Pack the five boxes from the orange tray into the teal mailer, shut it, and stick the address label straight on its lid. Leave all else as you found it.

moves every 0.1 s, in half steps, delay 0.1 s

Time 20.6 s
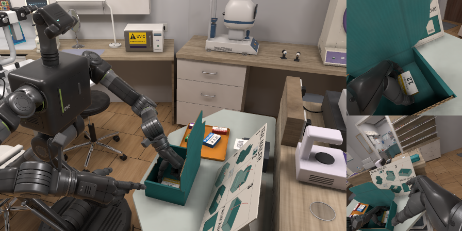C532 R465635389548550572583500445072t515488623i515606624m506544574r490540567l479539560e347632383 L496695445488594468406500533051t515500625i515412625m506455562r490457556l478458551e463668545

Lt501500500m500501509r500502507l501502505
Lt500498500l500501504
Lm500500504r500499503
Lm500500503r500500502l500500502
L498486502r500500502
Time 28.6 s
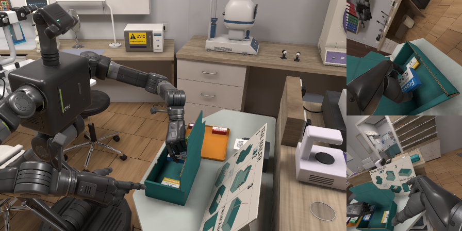C532 R465635389548550572583500445072t515488623i515606624m506544574r490540567l479539560e347632383 L503679465532594488533500594033t515487624i515423625m506455563r490457556l478459551e477647565

L499576504
L500566502
L500544502500500500500
L498524502
L498506502
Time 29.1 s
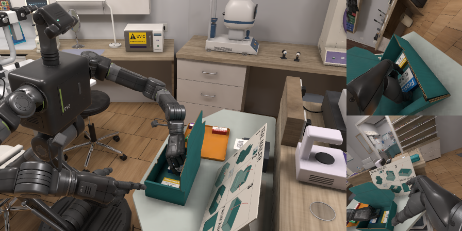C532 R465635389548550572583500445072t515488623i515606624m506544574r490540567l479539560e347632383 L503694465532594488534500594033t515487624i515423625m506455563r490457556l478459551e474654566

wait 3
Lt501493499i501508499
Lt501500500i500501500
Lt500501500i500499500
Lt500501500i500498500
Lt499501500i500498500
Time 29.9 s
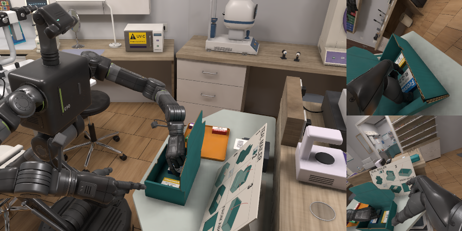C532 R465635389548550572583500445072t515488623i515606624m506544574r490540567l479539560e347632383 L503695465532594488534500594037t516489624i515421625m506455563r490457556l478459551e474655566

Lt499502500i500497500
Lt500507500i500491500m500501504r500502504l500500503
Lt500506500m500502507r500501503l500501503
Lt500503500m500502507r500502507l501502506
Lm500500506r500500504l500501504
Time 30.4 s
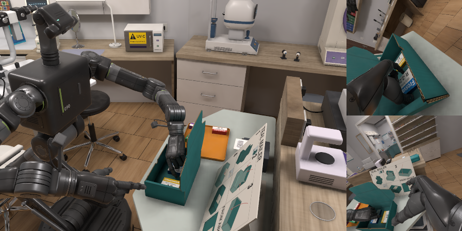C532 R465635389548550572583500445072t515488623i515606624m506544574r490540567l479539560e347632383 L503695465532594488534500594046t515496624i515412625m506457569r490459560l478460554e474655566

Lm500500505r500500504l500500503
L498496502r500500502l500500502
L498486502r500500502
L498468502
L495444495r500501501l501500501
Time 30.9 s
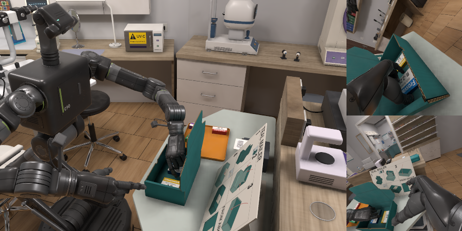C532 R465635389548550572583500445072t515488623i515606624m506544574r490540567l479539560e347632383 L503692465532594488534500594046t515495624i515412625m506457574r490459565l478461558e475654566

L487416484r500501501
L483410495500504500500r500501501
L485426529500506500500l500500501
L498450574500506500500
L515468609500506500500e499486590
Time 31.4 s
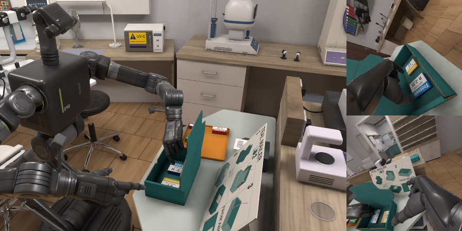C532 R465635389548550572583500445072t515488623i515606624m506544574r490540567l479539560e347632383 L501676467532594487536500593046t515495624i515412625m506457574r490460566l479461559e477648566

L529482629500508500500e492488604
L537494635500508500500
L538508633500508502500
L542522630502508502500
L546534628502508500500
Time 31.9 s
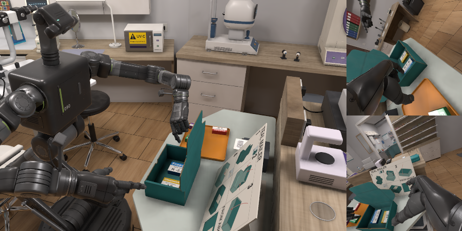C532 R465635389548550572583500445072t515488623i515606624m506544574r490540567l479539560e347632383 L509674497531594485542500591046t515495624i515412625m506457574r490460566l479461560e474646590

L547540623500508500500
L541538606500506500500
L530530582500506500500
L518518549
L509508523
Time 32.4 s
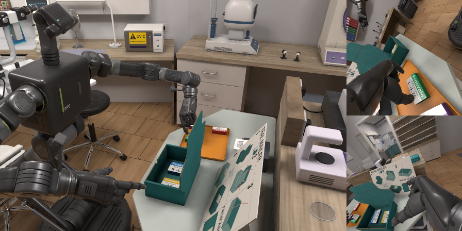C532 R465635389548550572583500445072t515488623i515606624m506544574r490540567l479539560e347632383 L519683523531594483547500588046t515495624i515412625m506457574r490460566l479461560e467648606

hold
hold
hold
L498500500t500503500i500497500
L500502500t500509500i500491500
L502506500t500512500i500488500
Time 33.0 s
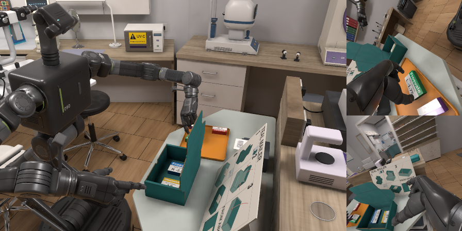C532 R465635389548550572583500445072t515488623i515606624m506544574r490540567l479539560e347632383 L519684524531594484547500588049t515497625i515409625m506457574r490460566l479461560e467648606

L504508499
L505510497e505496495
L505512497e505498493
L507514496502500502500
L505522497
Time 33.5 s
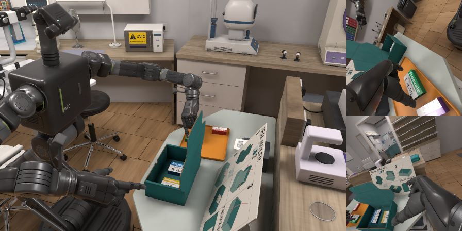C532 R465635389548550572583500445072t515488623i515606624m506544574r490540567l479539560e347632383 L521686523531594484547500588065t515508624i515399625m506457574r490460566l479461560e468649604

L504528499500500500500
L502534500
L500530502
L500522502
L498510502
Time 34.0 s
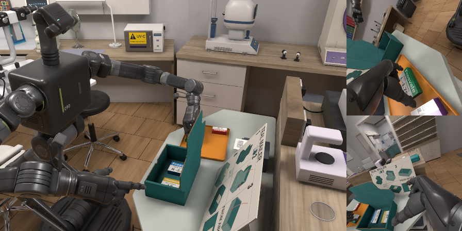C532 R465635389548550572583500445072t515488623i515606624m506544574r490540567l479539560e347632383 L522694522530594484547500588065t515508624i515399625m506457574r490460566l479461560e467652603

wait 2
L498498502
hold
Lt500496500i500505500
hold
Lt500496500i500505500
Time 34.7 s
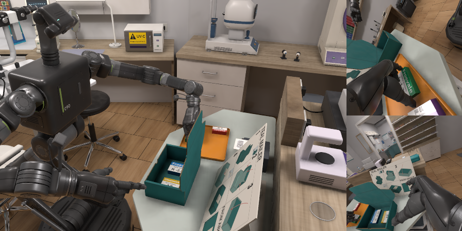C532 R465635389548550572583500445072t515488623i515606624m506544574r490540567l479539560e347632383 L522695522530594484547500588060t515505625i515403626m506457574r490460566l479461560e467652603

Lt500496500i500505500
Lt500496500i500505500
Li500503501
Lt500491501i500508501m500500498r500500498l500500498
Lt500486502i500514502m500500497r500500497
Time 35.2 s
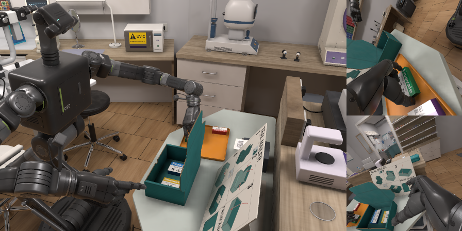C532 R465635389548550572583500445072t515488623i515606624m506544574r490540567l479539560e347632383 L522695522530594484547500588056t515502624i515406626m506457574r490460565l479461559e467652603

L500490502t500485502i500515501m500500497r500500497l501500497
L500478502t500484501i501516501m500500497r500500497
L495460487500498500500m500500497r500500497l501499498
L484440460500496500500m500500497r500500497l501500498
L474430428500494500500m500500497r500500497l500500498
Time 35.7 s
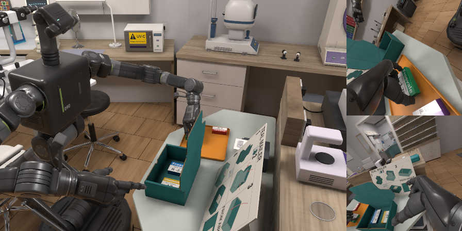C532 R465635389548550572583500445072t515488623i515606624m506544574r490540567l479539560e347632383 L522690520530594485547499588054t515501625i515407626m506457569r490460561l479460556e468651602

L467430405500494500500
L465438393500492500500m500500497r500499497l500500498e533478440
L461446387500492500500e532478433
L461460385500490500500t501485501m500499497l500499498e528484425
L460474379498490500500e524490414
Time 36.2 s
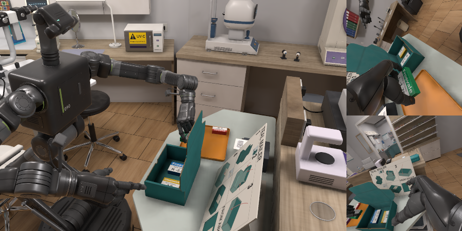C532 R465635389548550572583500445072t515488623i515606624m506544574r490540567l479539560e347632383 L514675496531594487541499591054t515501625i515407626m506456565r491459557l479460553e474646590

L460488378498490500500r499499499l500499499
L460500379498492498500
L463506395500492498500
L470506422r500498499l500499499
L483502454498496498500
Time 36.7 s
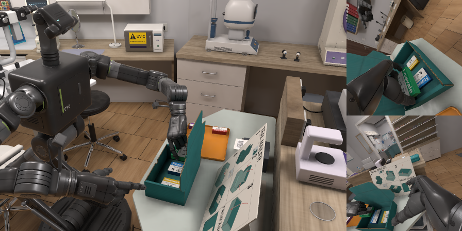C532 R465635389548550572583500445072t515488623i515606624m506544574r490540567l479539560e347632383 L503674466532594490534499594055t515501625i515407626m506455563r490458556l478459551e478645565

L493500483
hold
hold
hold
L498508502
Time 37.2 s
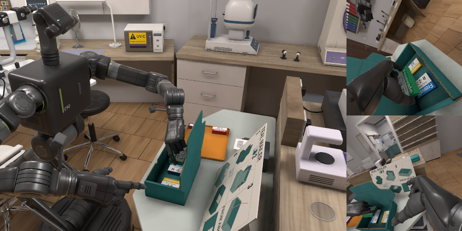C532 R465635389548550572583500445072t515488623i515606624m506544574r490540567l479539560e347632383 L503675463532594489533500595055t515501625i515407626m506455563r490457556l478458551e478645563

L498522502500502500500
L499544504
L499556504
L499554504
L498544502
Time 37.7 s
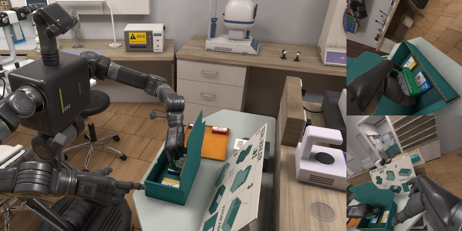C532 R465635389548550572583500445072t515488623i515606624m506544574r490540567l479539560e347632383 L503685463532594489533500594055t515501625i515407626m506455563r490457556l478458551e476650564

L498528502
L498516502
L498504502
hold
hold
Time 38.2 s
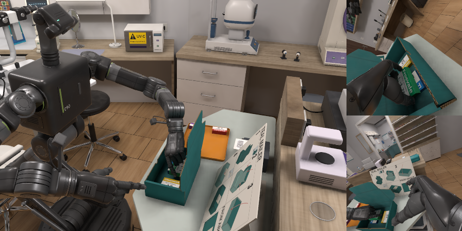C532 R465635389548550572583500445072t515488623i515606624m506544574r490540567l479539560e347632383 L502690463532594489533500594055t515502625i515406626m506455563r490457556l478458551e475653564

hold
Lt500492501i500508501
Lt501500500i500501500
Lt500501500i500499500
Lt500501500i500499500
Lt499501500i500498500
Lt500502500i500498500
Lt500503500i500497500
Li500497500m500501504r500501502l500501501
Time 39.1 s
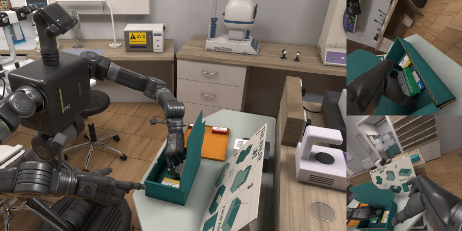C532 R465635389548550572583500445072t515488623i515606624m506544574r490540567l479539560e347632383 L502690463532594489533500594062t515506624i515402626m506455563r490457556l478458551e475653564

Li500497500m500501507r500502506l501502505
Lt500501500m500501507r500501504l500501504
Lm500500506r500503504l501502504
L498496502m500500504r500502504l501502503
L498486502l501501503
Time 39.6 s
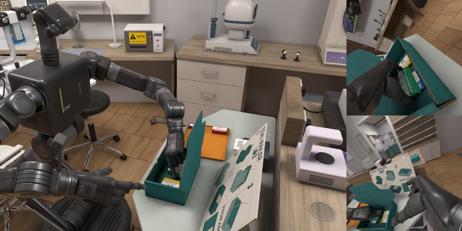C532 R465635389548550572583500445072t515488623i515606624m506544574r490540567l479539560e347632383 L502690463532594489533500594064t515508624i515400626m506457573r490461562l479461556e475653564

L498470502m500500502
L485444499r500500502l500500501e512470498
L464416495l500500501
L462408512r500499501l500500501
L483418548500498500500r500499501
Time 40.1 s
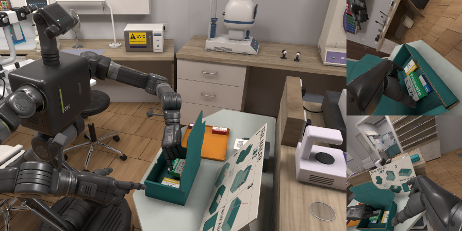C532 R465635389548550572583500445072t515488623i515606624m506544574r490540567l479539560e347632383 L497675463532594489534500594064t515508624i515400626m506457574r490460565l479461559e478646565

L521444584
L555468601500498502500
L575486610500498502500
L582492608
L582496608500498500500e490490563
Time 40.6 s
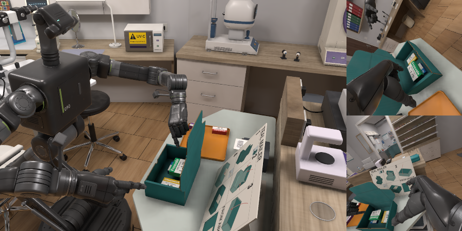C532 R465635389548550572583500445072t515488623i515606624m506544574r490540567l479539560e347632383 L510667486532594489532500595064t515508624i515400626m506457574r490460566l479461559e477643582

L582502606e488490555
L582510606500496500500e489494547
L584522606
L584532606500494500500
L581540600500494500500
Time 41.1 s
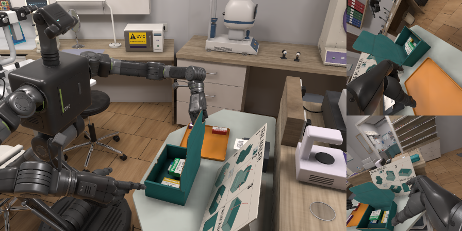C532 R465635389548550572583500445072t515488623i515606624m506544574r490540567l479539560e347632383 L531671512532594490529500596064t515508624i515400626m506457574r490460566l479461559e475642593

L580542596502492498500
L578544597502494500500
L568538586500494500500
L552530565
L530516539500496498500
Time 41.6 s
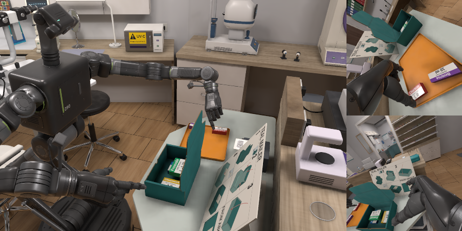C532 R465635389548550572583500445072t515488623i515606624m506544574r490540567l479539560e347632383 L548681532532594491525501597064t515508624i515400626m506457574r490460566l479461559e474643593

L514506518502498498500
hold
hold
hold
L500500500t500495500i500503500
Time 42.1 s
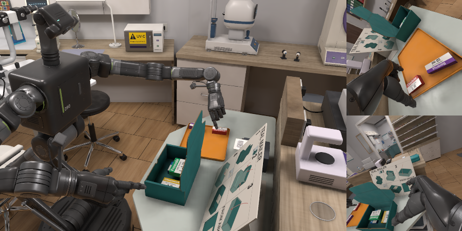C532 R465635389548550572583500445072t515488623i515606624m506544574r490540567l479539560e347632383 L551683535533594492524500597064t515508624i515400626m506457574r490460566l479461559e475643592

L502502500t500489500i500508500
L502504500t500489500i500508499
L504506499t500490500
L504508499t500489500i500507499
L506510499t500489500i500511500
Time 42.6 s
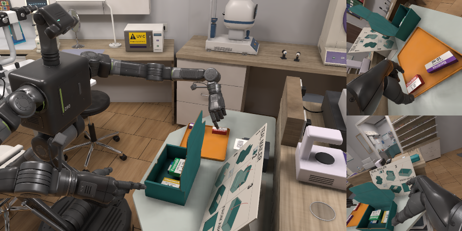C532 R465635389548550572583500445072t515488623i515606624m506544574r490540567l479539560e347632383 L552684535533594492524500597042t515492625i515412625m506457574r490460566l479461559e475643590

L506514499t500490500i500512500
L508520498500498500500t500499500i500504500m500500499
L506528499i500501500m500499500
L504534499t500498500i500502500
L502532500i500503500
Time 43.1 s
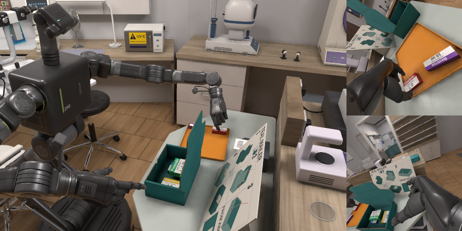C532 R465635389548550572583500445072t515488623i515606624m506544574r490540567l479539560e347632383 L554690534533594492523500597031t515486625i515422625m506456574r490460566l479461559e476645587

L500524502t500497500i500504500
Lt500492499i500509499m500500498r500500498l500499499
Lt500499500i499500500m500501500r499500500l500500501
L498498502t500501500i500498500r500500501
Lm500500501r500500501
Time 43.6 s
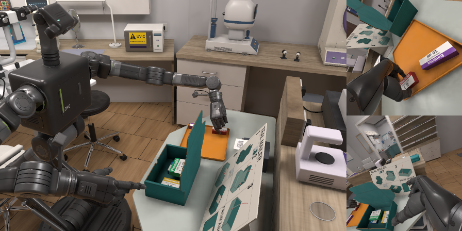C532 R465635389548550572583500445072t515488623i515606624m506544574r490540567l479539560e347632383 L554694534533594492523500597023t515480624i515427625m506457574r490460565l478461559e475646586

Lt500502500
Lt500494500i500504500
hold
Li500504500
Lt500495500i500504500
Lt500495500i500505500
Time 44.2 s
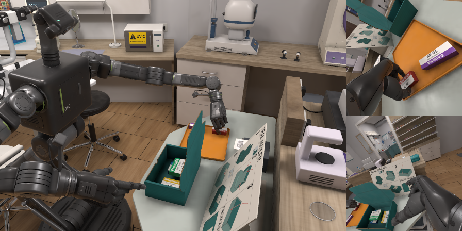C532 R465635389548550572583500445072t515488623i515606624m506544574r490540567l479539560e347632383 L554694534533594492523500597017t515475625i515429626m506456574r490460566l478461560e475646586

Lt500497499i500503499l501500499
Lt501492498i501508498m500500498r500500498l501499498
Lt501487496i502513497m500500497r500500497l501500497
L498492502t501486496m500500497r500500497l501500497e501490504
L498478502i501514497m500500497r500500497
L485460487m500500497r500500497l501500497
L458448461500502500500m500500497r500500497
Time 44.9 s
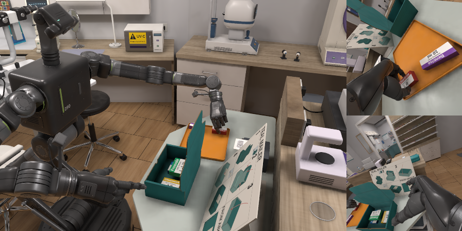C532 R465635389548550572583500445072t515488623i515606624m506544574r490540567l479539560e347632383 L554691534533594493523500597015t515473624i515430625m506456570r490460562l479461556e475645588

L430446436m500500497r500500497l500500498
L413450419500504500500m500500497r500499497l500500498
L403456409
L400458408498504500500m500500497r500499498l500499498e498498509
L400460406498504500500e504494497
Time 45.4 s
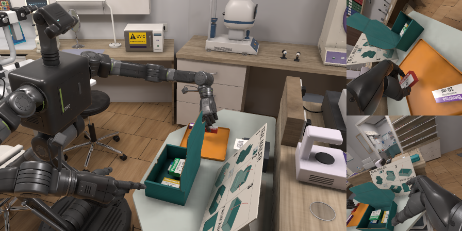C532 R465635389548550572583500445072t515488623i515606624m506544574r490540567l479539560e347632383 L535680516533594492525499597015t515474624i515430625m506456566r490459558l479461553e473645594

L404460407498504500500e509492482
L407466402498504500500m500499499r499499499l500499499e513496465
L416472396500504500500e518496446
L425482386500504502500e520498425
L435490378498504502500r500498499l500499500e519498409
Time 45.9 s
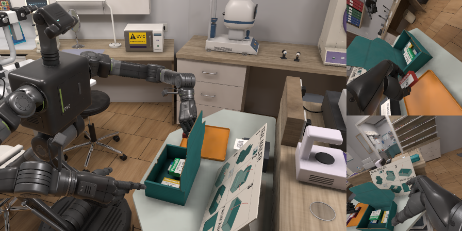C532 R465635389548550572583500445072t515488623i515606624m506544574r490540567l479539560e347632383 L515672494533594491528499596016t515474624i515430625m506455563r490458556l478459551e476644588

L442498373498506500500
L450504371
L454506370500504498500
L454506370500504500500
L460504390498504500500
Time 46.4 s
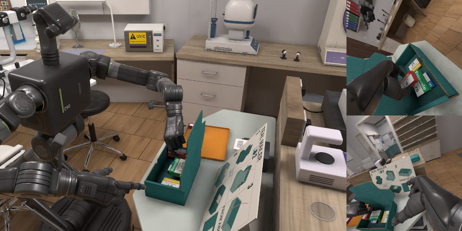C532 R465635389548550572583500445072t515488623i515606624m506544574r490540567l479539560e347632383 L499673459532594490532499595016t515474624i515430625m506455563r490457556l478458551e478643556

L469504416
L482502451498502498500
L492498479
hold
hold
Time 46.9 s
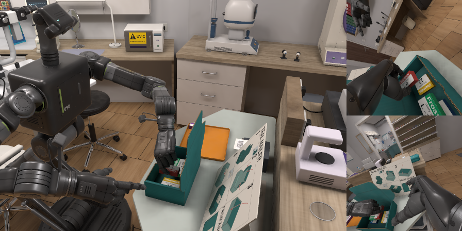C532 R465635389548550572583500445072t515488623i515606624m506544574r490540567l479539560e347632383 L494674443532594489533500594016t515474624i515430625m506455563r490457556l478458551e475643545

hold
L499510504500502500500
L500524508500504500500
L502546508
L502560508t499487497e493526505
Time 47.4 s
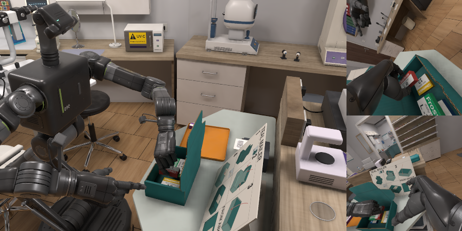C532 R465635389548550572583500445072t515488623i515606624m506544574r490540567l479539560e347632383 L494677444532594488535500594016t515474624i515430625m506455563r490457556l478458551e475646546

L499560504500502500500e493524504
L499548504
L498532502
L498518502t502487497
hold
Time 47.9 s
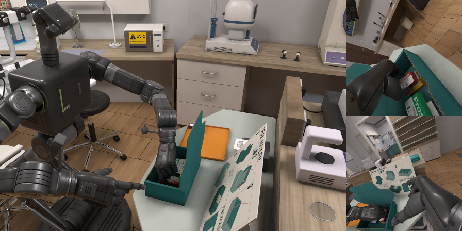C532 R465635389548550572583500445072t515488623i515606624m506544574r490540567l479539560e347632383 L494689444532594488536500593016t513474624i515430625m506455563r490457556l478458551e473651547

hold
hold
R503500505t500505501i500495501 Lt501493499i501507499
R509502506t500511502i500490502 Lt499500500i500500501
R518508511t500512501i500488501 Lt500501500i500499500
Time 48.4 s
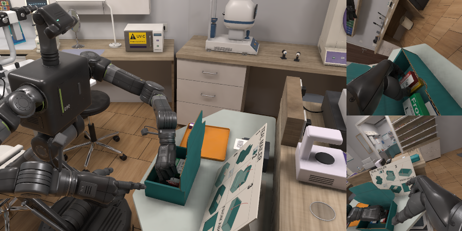C532 R466635390548550572583500445064t515493624i515600625m506544574r490540567l479539560e348633383 L494690444532594488536500593017t514475624i515429626m506455563r490457556l478458551e473651547

R523512514t500512500i500487500 L498494502t500501500i500499500
R527514515t500510500i500489500 L498478502t500502500i500498499
R527512515t500511500i500488500 L500460508t500503500i500498500
R527512515t500512500i500488500 L509442533t500506500i500496500m500501504r500502504l500501503
R528514517t500510500i500488500 L519436568502500500500t501505500i500497500m500501507r500501503
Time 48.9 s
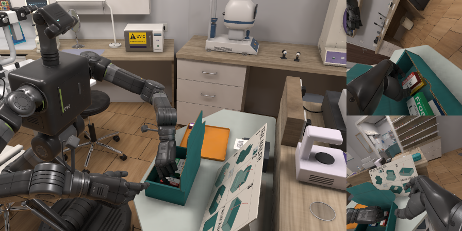C532 R472639392548550572583500445035t515512625i515579625m506544574r490540567l479539560e354639383 L495684446532594488536500593023t514479624i515426626m506456564r490457557l478459552e475648549

R528514517t500509500i500488500 L532440598502502500500m500501507r500502506l501502506
R528514517t500509500i500489500 L537452613504504499500m500500506r500501504l500501503
R527512515t500509500i500495500 L538460621m500500504r500500504l500500503
R527514515t500501500 L539462623504502499500m500500503r500500502l500500502e507480597
R527514513t500511497i501487496m500500499r500500498l500501499 L539468625504502499500r500500502e501480596
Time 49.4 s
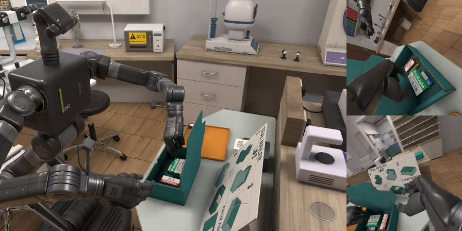C532 R480643395548550572584500445016t515524625i516567626m506544574r490540567l479539560e361643383 L504672473533594489538497593026t515482624i515424625m506457573r490459563l478460558e478644571

R527514513t500502500i500497500m501500500r500500499 L539472625504504499500r500500502l501500501e493482591
R527514515t500504500m500500501 L539486627r500500502l501500501
R527512515t501511497i501492497m500500499r500500499 L539502627504502501500r500501501
R527514515t500501500i499502500m499500500r500500501l500499501 L539520627504502501500r500501501l500501501
R527514515i499504501 L539530623504504499500
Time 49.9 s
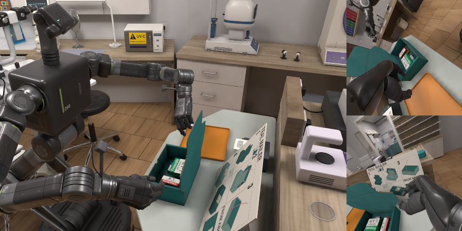C532 R487647398548550572583500445001t516535623i516557623m506544574r490540565l479539559e368647385 L514670503533594491540495592026t515482624i515424625m506457574r490460566l479461559e474642593

R527514515m500500501 L538538621504504499500
R527514515 L538540621504502499500
R527514515 L538540619504502499500e469498559
R525514513 L535540615504502499500
R520510510 L528530592504502499500
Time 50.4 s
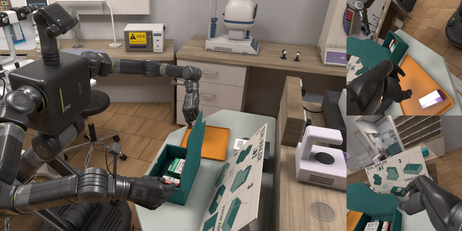C532 R494652402548550572583500445010t515529624i515563625m506544575r490540567l479539560e375650387 L524680533534594493542492590026t515482624i515424625m506457574r490460566l478461560e467643609

R514506507 L519522564
L509510533
hold
hold
hold
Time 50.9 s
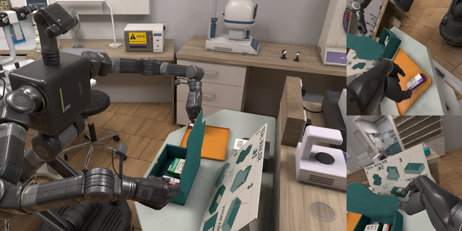C532 R496653402548550572583500445010t515529624i515564625m506544575r490540567l479539560e377651387 L527683541534594493543491590026t515482624i515424625m506457574r490460566l478461560e465643612

hold
hold
R498500500 L498498498
hold
R498498498
hold
